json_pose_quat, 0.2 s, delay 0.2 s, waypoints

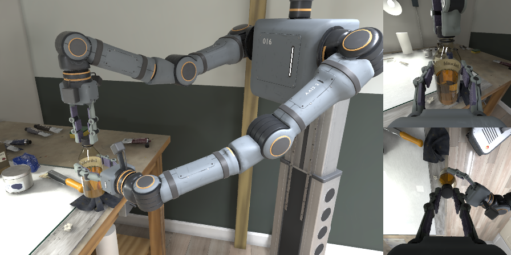R 672 -138 1188, 0 0 -100, -71 71 0, 28. L 670 -140 1102, 34 -94 0, -94 -34 0, 57. Camera 812 612 1484, -49 -79 -36, -85 53 0
{"right": {"position": [0.672, -0.138, 1.188], "rotation": [0.001, 0.383, -0.924, -0.002], "gripper": 0.028}, "left": {"position": [0.670, -0.140, 1.102], "rotation": [0.407, 0.581, -0.405, 0.577], "gripper": 0.057}}

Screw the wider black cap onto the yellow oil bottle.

{"right": {"position": [0.673, -0.140, 1.186], "rotation": [0.001, -0.131, -0.991, -0.001], "gripper": 0.000}, "left": {"rotation": [0.402, 0.581, -0.406, 0.580], "gripper": 0.045}}
